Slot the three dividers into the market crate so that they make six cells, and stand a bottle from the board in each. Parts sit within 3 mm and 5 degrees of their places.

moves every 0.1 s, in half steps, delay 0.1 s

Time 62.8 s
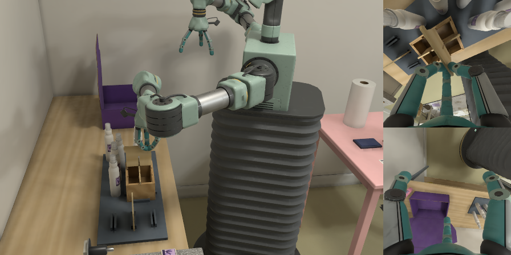C528 R512632689500600500480500402142t500418647i571541647m429541647e563596731 L467680545498600498482502598000t500510645i506496645m496496645e487615479

L503536500
L503538500
L501540498
L501542498
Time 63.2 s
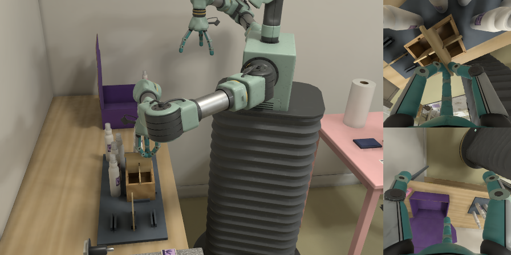C528 R512632689500600500480500402142t500418647i571541647m429541647e563596731 L467687545498600498482502598000t500510645i506496645m496496645e487619479

L501546498
L503548500
L503542500
L501528498
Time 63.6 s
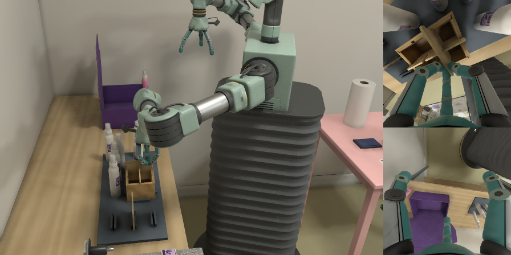C528 R512632689500600500480500402142t500418647i571541647m429541647e563596731 L467696545498600498482502598000t500510645i506496645m496496645e487624480

L501514498
hold
hold
L503500500t500477484i472516475m527517474
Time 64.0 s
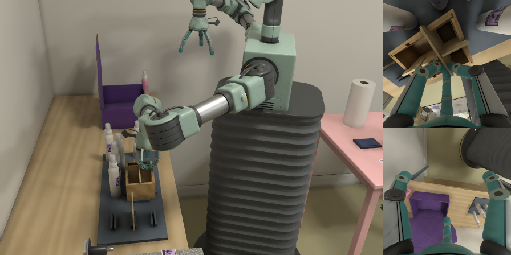C528 R512632689500600500480500402142t500418647i571541647m429541647e563596731 L467700545498600498482501598000t500510645i506496645m496496645e487626480

Lt500492496i489506494m511507493
Lt500501500i501500500m499500500
L503496500t500502500i502499500m498499500
L503478500t500503500i502499500m498499500
L503452500500496500500t500503499i503499499m497499499
L501420498500484500500t500508500i507496500m489495500
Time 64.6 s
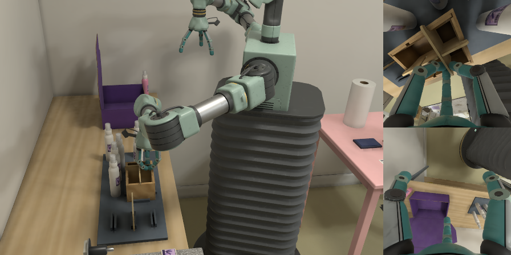C528 R512632689500600500480500402142t500418647i571541647m429541647e563596731 L467699545498600498482502598005t500513646i508495645m494495646e487626480

L502400497500472500500t500507501i508496501m487494500
L505388493500462500500t500504501m491496501
L508388489500458500500
L513396482501456498500m500500501
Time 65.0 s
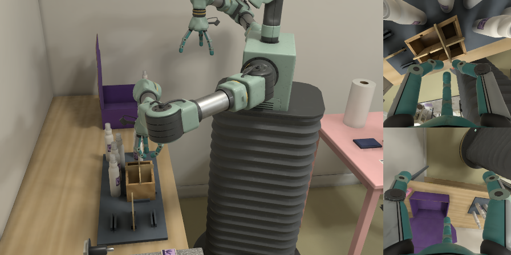C528 R512632689500600500480500402142t500418647i571541647m429541647e563596731 L467681545498600498465501594023t500520646i516491646m483490646e488616478

L518406474501456498500
L528420461501456498500
L534434448500456500500
L543458428500456500500
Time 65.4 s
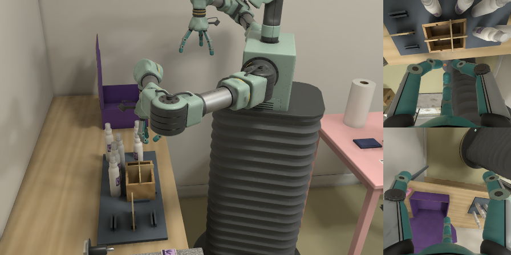C528 R512632689500600500480500402142t500418647i571541647m429541647e563596731 L471664540499600498441501580023t500520646i516491646m483490647e493609472

L545478415500456500500
L532492405501458498500
L511496405501458498500
L480498410500456500500
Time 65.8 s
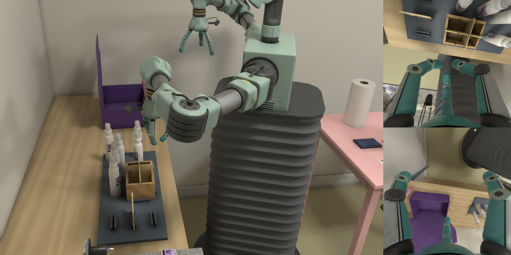C528 R512632689500600500480500402142t500418647i571541647m429541647e563596731 L477660527499600499423500564023t500520646i516491646m483490647e504609463

L454500419500456500500
L436510431500456500500
L432524440500458500500
L442546454499458502500
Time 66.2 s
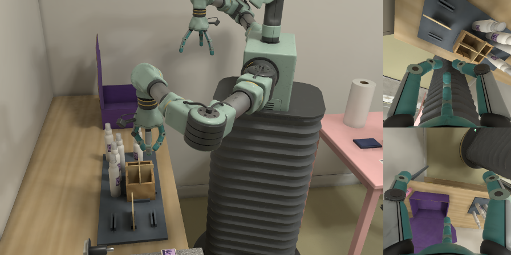C528 R512632689500600500480500402142t500418647i571541647m429541647e563596731 L470661512500600500409500541023t500520646i516491646m483490647e513610457

L455562463499456502500
L470580477499456502500
L478590482499456502500
L488600489499458502500
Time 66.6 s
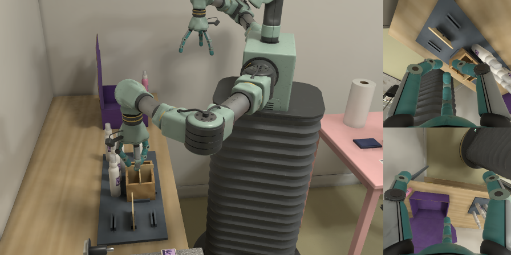C528 R512632689500600500480500402142t500418647i571541647m429541647e563596731 L461672504500600499401501514023t500520646i516491646m483490647e513614457

L495600494500460503500e490526508
L500586497502468501500
L502562501502476501500
L502534501
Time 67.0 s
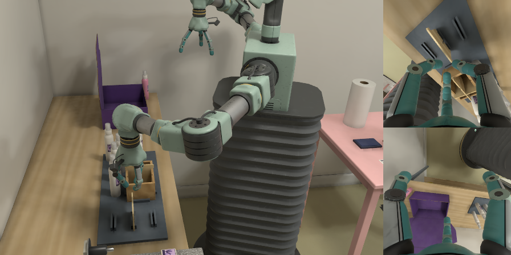C528 R512632689500600500480500402142t500418647i571541647m429541647e563597731 L459690503500600499401500490023t500520646i516491646m483490647e512619458

hold
L503500500499498502500
hold
hold
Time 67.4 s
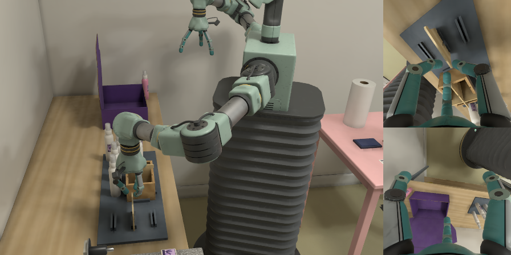C528 R512632689500600500480500402142t500418647i571541647m429541647e563596731 L459694503500600500401500484023t500520646i516491646m483490647e511620458

L503510500t500497500i497502500m504502500
L503524500503500500500t500496500m504503500
L504532501i496502500m504503500
L503530500t500496500i496502500m505503499
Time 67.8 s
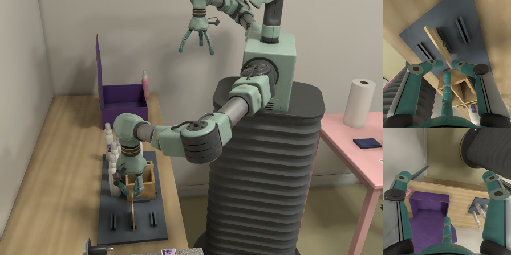C528 R512632689500600500480500402142t500418647i571541647m429541647e563596731 L459696503500600500401500484019t500518646i515492646m485491647e511621458

L503518502t500496501m505503500
L502506501t500496500i496502500
Lt500495500i496502500m504502500
Lt500495500i496502500m505503500
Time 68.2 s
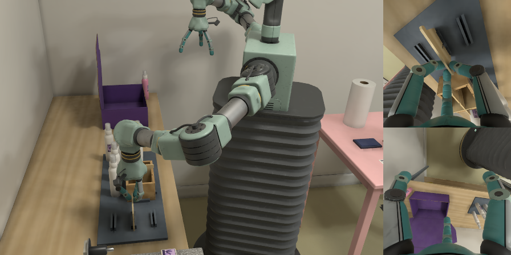C528 R512632689500600500480500402142t500418647i571541647m429541647e563596731 L459700503500600501401500484009t500513647i511494646m490494647e511622459

Lt500500499i496503500
Lt500501500i501500500m505504500
Lt500486492i485510490m515510489
Lt500472484i472517476m528517475
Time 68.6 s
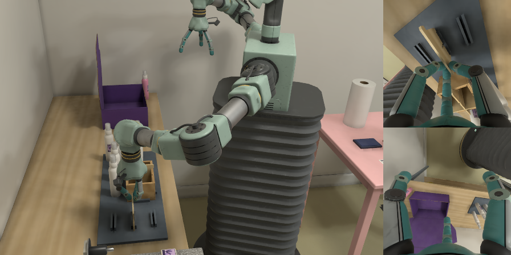C528 R512632689500600500480500402142t500418647i571541647m429541647e563596731 L459700503500600501401500484004t500513647i508495647m494496648e511622459

Lt500465474i463521462m535521460
L503494500t500467475m534521462
L503476500t500468476m534522461
L503450500499504502500
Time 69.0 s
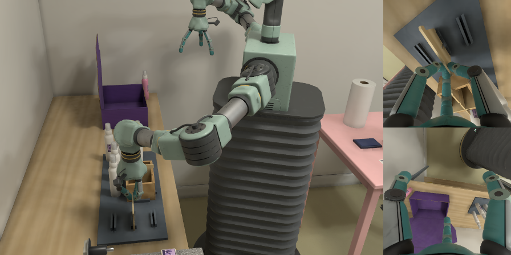C528 R512632689500600500480500402142t500418647i571541647m429541647e563596731 L459700503500600501401500484000t500509646i506496645m496496646e511622459

L502418501499516502500t500469477
L502396501500528500500
L502382501500538500500
L502376501500542500500
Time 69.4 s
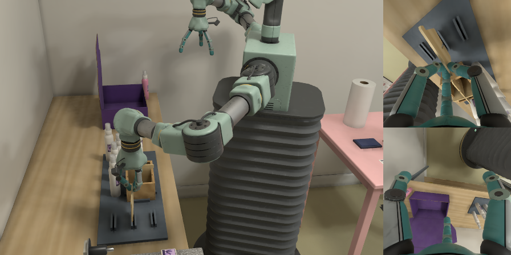C528 R512632689500600500480500402142t500418647i571541647m429541647e563596731 L459686503500600500400500495000t500509646i506496645m496496646e513617457

L500376503500544500500
L497378508500544497500
L494386513500546497500
L488394521498546499500
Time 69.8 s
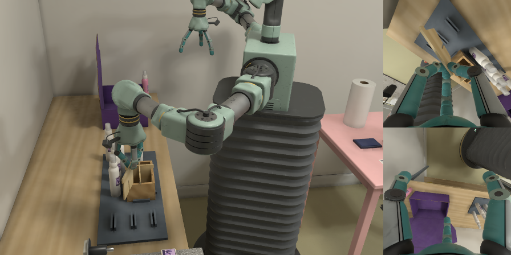C528 R512632689500600500480500402142t500418647i571541647m429541647e563596731 L459667503499600500402499518000t500509646i506496645m496496646e513612457

L481408531500546500500
L473424545500544500500
L465450564500544500500
L461472580500544500500e434466556
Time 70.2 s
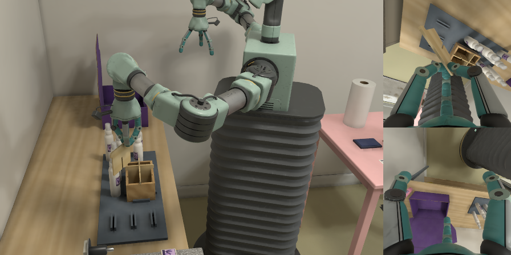C528 R512632689500600500480500402142t500418647i571541647m429541647e563596731 L455648510500600500412500548000t500509646i506496645m496496646e504604464

L476488586500544500500e440476554
L501494582500544500500
L541498570500544500500
L571504559500544500500
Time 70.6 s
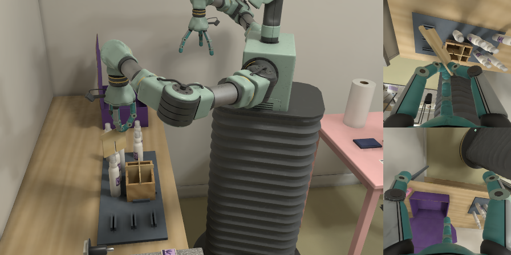C528 R512632689500600500480500402142t500418647i571541647m429541647e563597731 L450646523501600500426500568000t500509646i506496645m496496646e496601470

L581520545502544501500
L573540532502544501500
L557566520500544500500
L540582513500544500500
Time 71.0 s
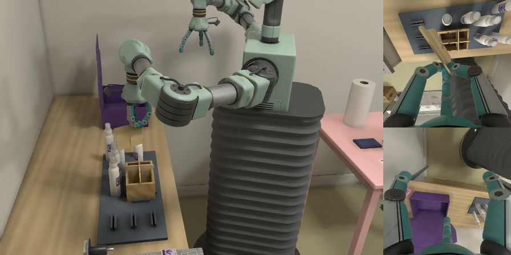C528 R512632689500600500480500402142t500418647i571541647m429541647e563597731 L463650532500600500448500585000t500509646i506496645m496496646e496602471

L526596508501542498500
L517598504501540498500
L510584502501534498500
L507564500502526501500
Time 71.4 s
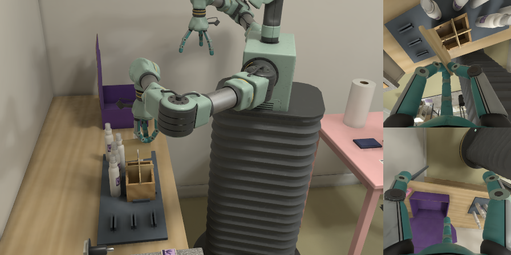C528 R512632689500600500480500402142t500418647i571541647m429541647e563597731 L468666534501600500473500596000t500509646i506496645m496496646e496610470

L504534501
L503514500
hold
hold
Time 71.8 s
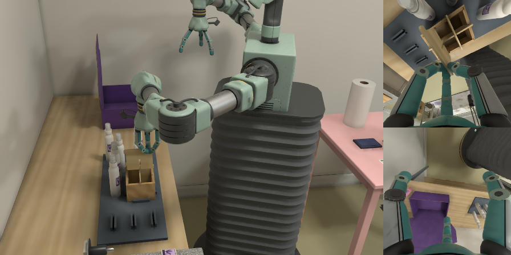C528 R512632689500600500480500402142t500418647i571541647m429541647e563597731 L469675535500600500484500599000t500509646i506496645m496496646e496614469

hold
L500506500499500502500
L502518501496498502500
L503528500496498502500
L503534500
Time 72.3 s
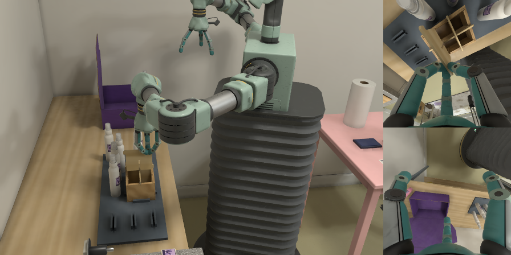C528 R512632689500600500480500402142t500418647i571541647m429541647e563597731 L469677535500600499483501599000t500509646i506496645m496496646e495615470

L503536500
L503538500
L501538498
L501538498
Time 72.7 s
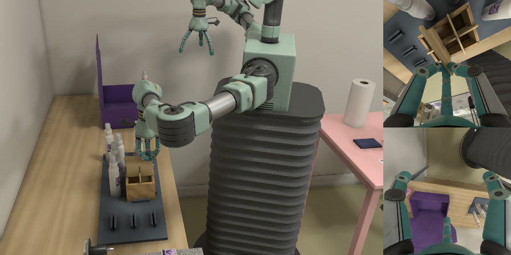C528 R512632689500600500480500402142t500418647i571541647m429541647e563597731 L469683535499600498483501599000t500509646i506496645m496496646e495617470

L501538498
L503542500
L503546500
L503548500
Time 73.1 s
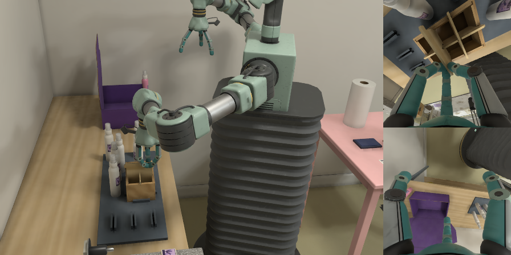C528 R512632689500600500480500402142t500418647i571541647m429541647e563597731 L469691534499600498483501599000t500509646i506496645m496496646e495621471

L501540498
L503528500
L503514500
hold
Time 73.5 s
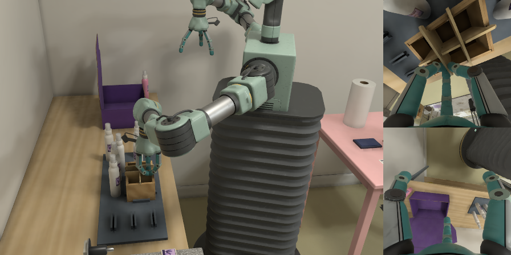C528 R512632689500600500480500402142t500418647i571541647m429541647e563597731 L469699534499600498483501598000t500509646i506496645m496496646e495625471

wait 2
Lt500483490i480512485m520513484
L500500500t500499500i499500500m501500500
Lt500501500i501499500m499499500
L501494498t500503500i502499500m498499500
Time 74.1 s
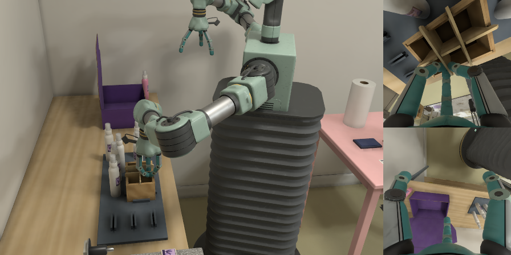C528 R512632689500600500480500402142t500418647i571541647m429541647e563597731 L469699535499600499483501598002t500510646i506494646m495494647e495625471

L503478500t500503499i503499499m498499499
L503456500t500508500i506497500m491496500
L499428504t500517500i513493501m484493500
L498408510t500513500i513494501
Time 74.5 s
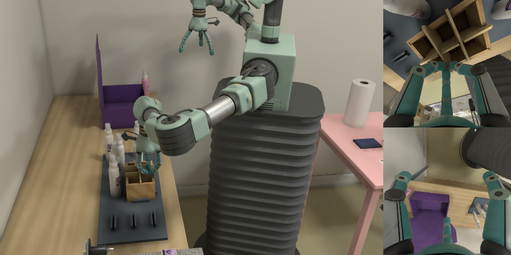C528 R512632689500600500480500402142t500418647i571541647m429541647e563597731 L469695535499600499483501599012t500516646i511492646m490492646e495624471

L492396526t500507500
L485400546
L475418570
L470440589501500498500
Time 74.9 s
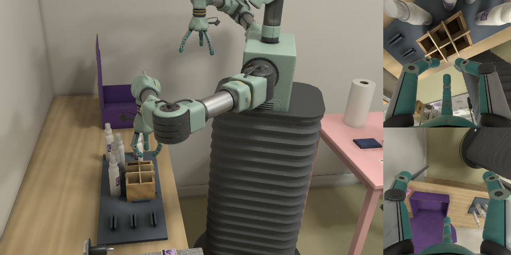C528 R512632689500600500480500402142t500418647i571541647m429541647e563597731 L467677540499600499483501598036t500527646i522487646m478487647e492616473

L463466601
L461484607i501500500
L463496606
L466502598
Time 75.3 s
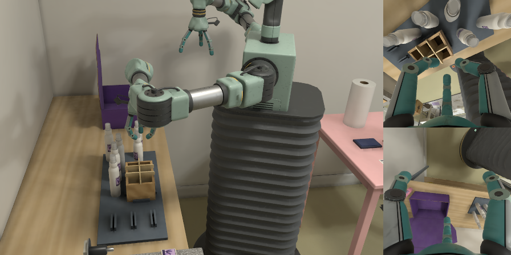C528 R512632689500600500480500402142t500418647i571541647m429541647e563597731 L460672558500600499483501599037t500527646i523487646m477487647e480613489

L473506576
L482510553
L490508528
hold
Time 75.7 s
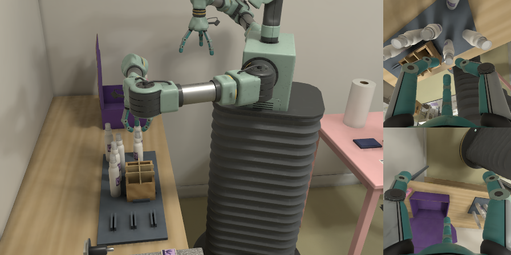C528 R512632689500600500480500402142t500418647i571541647m429541647e563597731 L455673573500600499483501599037t500527646i523487646m477487647e472614505

hold
hold
hold
L502512497503500500500t500496500i497502500m504502500
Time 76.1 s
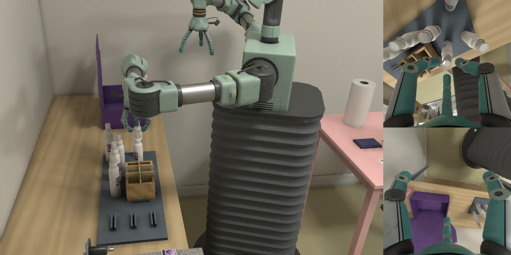C528 R512632689500600500480500402142t500418647i571541647m429541647e563597731 L454674573500600499483501599037t500527646i523487646m477487647e472614505

L502528497t500495500i496502500m504503500
L503538495i496502500m504503500
L502532497t500495500i496502500m504503500
L502518497t500495500i496502500m504503500
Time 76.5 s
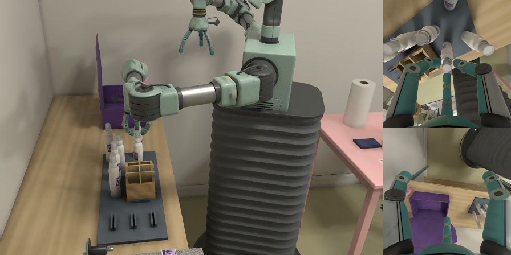C528 R512632689500600500480500402142t500418647i571541647m429541647e563597731 L454679573500600500483500599028t500522646i520489646m481489647e473617504

Li496502500m505503500
Lt500495500i496502500m505503500
Lt500495500i496502500m505502500
Lt500501500i496502500m501500500
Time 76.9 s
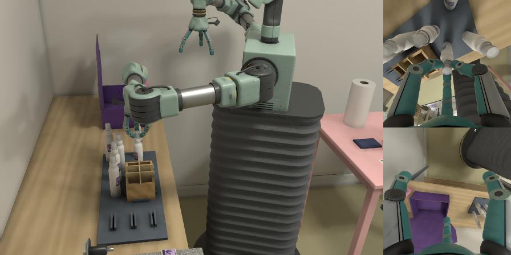C528 R512632689500600500480500402142t500418647i571541647m429541647e563597731 L454680573500600500483500599019t500517647i516491647m485492647e473618504

Lt500495498i493504497m508504496
Lt500490494i486508492m515509491
L501496498t500489494
L501476498m514508492
L504448498t500490496i488507493
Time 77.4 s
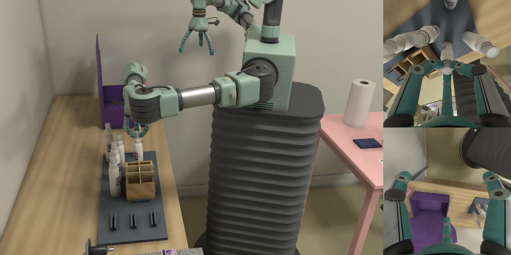C528 R512632689500600500480500402142t500418647i571541647m429541647e563597731 L454680572500600500483500599016t500516646i514492646m487493647e473618504

L505414496
L508394489
L518384474t500489495i486508492m516508491
L531390453t500487493i485510490m517509489
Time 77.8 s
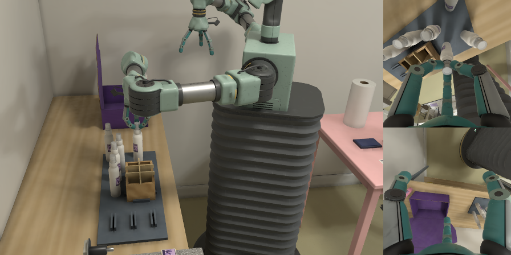C528 R512632689500600500480500402142t500418647i571541647m429541647e563597731 L455668572500600500483500598015t500516646i514492646m487493647e473611503

L546422425t500486493i483511489m519510488
L553456400
L551484382
L541494375
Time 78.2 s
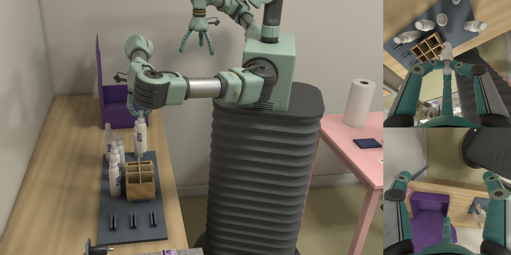C528 R512632689500600500480500402142t500418647i571541647m429541647e563597731 L461653561499600500483500599015t500515646i514492646m487493646e479602492

L527500375
L515502381
L507506403
L503510429
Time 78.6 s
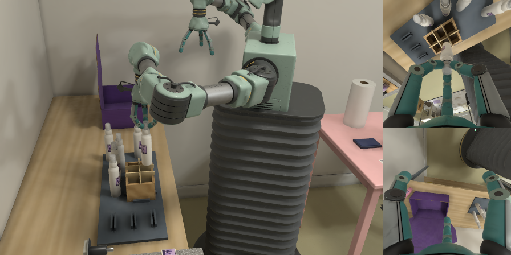C528 R512632689500600500480500402142t500418647i571541647m429541647e563597731 L467653538500600501483499598015t500515646i514492646m487493646e493602473

L502508462
hold
L501498498
hold
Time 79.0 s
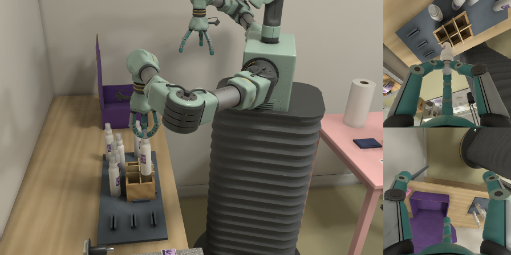C528 R512632689500600500480500402142t500418647i571541647m429541647e563597731 L467655529500600501483499599015t500515646i514492646m487493646e500604467

hold
hold
hold
L503502500
L502510501503500500500
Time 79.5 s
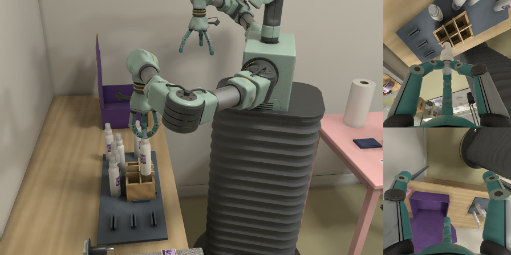C528 R512632689500600500480500402142t500418647i571541647m429541647e563597731 L467655529500600500483500599015t500515646i514492646m487493646e500604467

L502524501
L503536500
L503556500
L503572500
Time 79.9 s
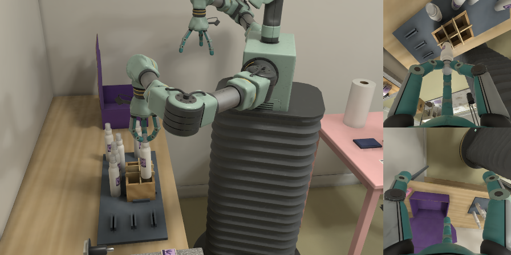C528 R512632689500600500480500402142t500418647i571541647m429541647e563597731 L467660529500600501483499598015t500515646i514492646m487493646e500606466

L503582500
L501582498
L503564500
L503542500
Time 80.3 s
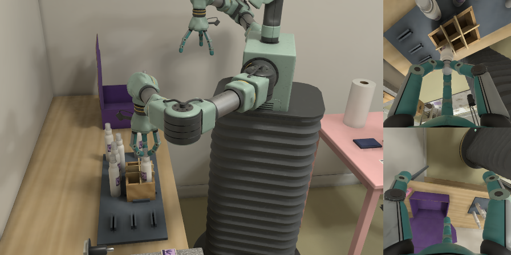C528 R512632689500600500480500402142t500418647i571541647m429541647e563597731 L467675529501600501483499598015t500515646i514492646m487493646e500612466

L503518500
L503506500
hold
hold
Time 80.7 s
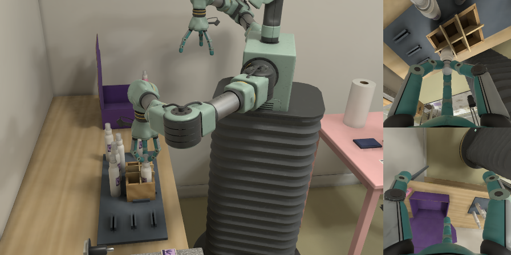C528 R512632689500600500480500402142t500418647i571541647m429541647e563597731 L467679529500600502483499598015t500515646i514492646m487493646e500615466

hold
Lt500489494i487508492m514508492
L501500498t500496499i496503498m505503498
Lt500501500i501500500m499500500
L503494500t500502500i502499500m498499500
L503478500t500503500i503498500m497498500
L501458498500502500500t500504500i503498500m497498500
L491432496499506502500t500509500i507496500m492495500
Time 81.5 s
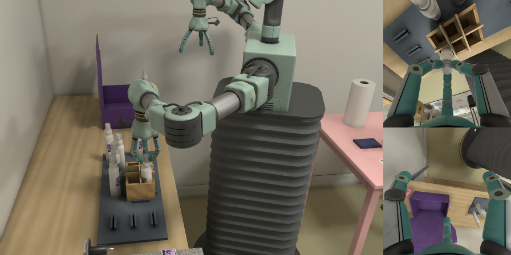C528 R512632689500600500480500402142t500418647i571541647m429541647e563597731 L467678529500600502483499598020t500518646i516491646m484492647e500615466

L480418491499512502500t500507500
L449430482500518500500
L421454477498520499500m498498500
L400480486498520499500
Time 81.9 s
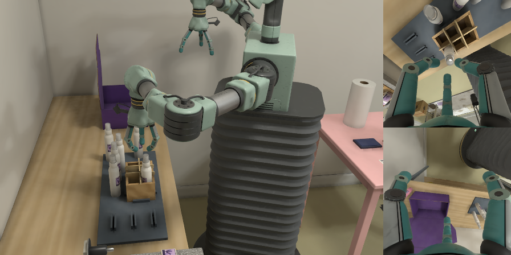C528 R512632689500600500480500402142t500418647i571541647m429541647e563597731 L463666528500600501489499599036t500526647i522487646m477488647e500609466

L394496504497518500500
L407520521499518502500
L427540527499518502500
L457550519499516502500
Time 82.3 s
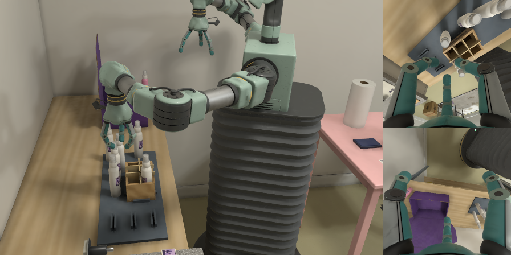C528 R512632689500600500480500402142t500418647i571541647m429541647e563597731 L445665527501600500501500600037t500526647i523487646m477487647e491607474

L480546511500512503500
L497530500
hold
L503500500
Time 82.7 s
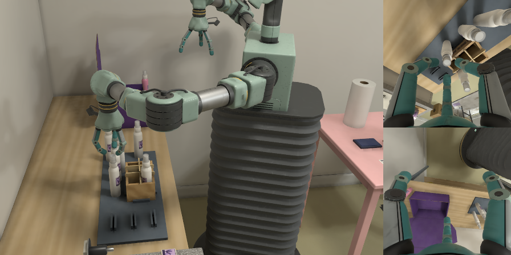C528 R512632689500600500480500402142t500418647i571541647m429541647e563597731 L439673530500600500509500600037t500526647i523487646m477487647e487611479

hold
hold
hold
L503514500t500496500i497502500m504502500
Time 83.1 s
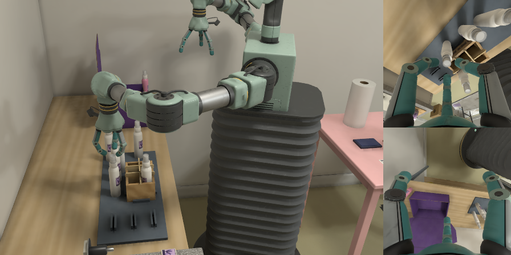C528 R512632689500600500480500402142t500418647i571541647m429541647e563597731 L439674530500600500509500600037t500526647i523487646m477487647e487611478

L503530500498500499500t500495500i496502500m504503500
L503538500t500495500i496502500m504503500
L502532501t500495500i496502500m505503500
L500518500t500495500i496502500m505502500
